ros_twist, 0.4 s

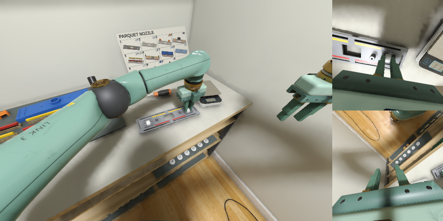R 452 -360 154, -1 -1 -100, 0 100 -1, 40. L 596 -86 32, 0 0 -100, 41 -91 0, 15. Base. Head 2 47. Camera 225 3 404, 69 3 -73, 4 -100 0

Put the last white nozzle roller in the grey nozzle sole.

right_twist: {linear: {x: 0.000, y: 0.000, z: 0.000}, angular: {x: 0.00, y: 0.00, z: 0.00}}
right_gripper: {position: 0.040}
left_twist: {linear: {x: -0.001, y: -0.001, z: 0.000}, angular: {x: 0.00, y: 0.00, z: 0.00}}
left_gripper: {position: 0.026}
cmd_vel: {linear: {x: 0.000, y: 0.000}, angular: {z: 0.000}}
head: {pan: 0.00, tilt: 0.00}
